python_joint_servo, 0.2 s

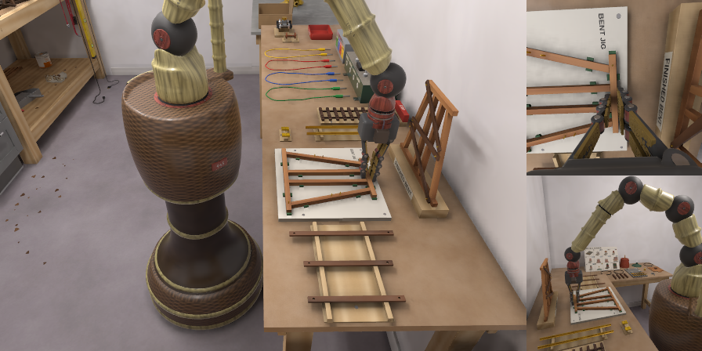R joints -24 27 34 82 -1 37 66, 587 248 36, 1 -1 -100, 66 75 0, 12. Torso joints 259. Camera 1008 -526 690, -58 52 -63, 67 74 -1
arm.servo_j([-0.422, 0.478, 0.589, 1.424, -0.016, 0.641, 1.156])
arm.gripper.move(0.012)
torso.move(0.259)

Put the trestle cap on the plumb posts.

arm.servo_j([-0.422, 0.479, 0.587, 1.422, -0.017, 0.643, 1.156])
arm.gripper.move(0.027)
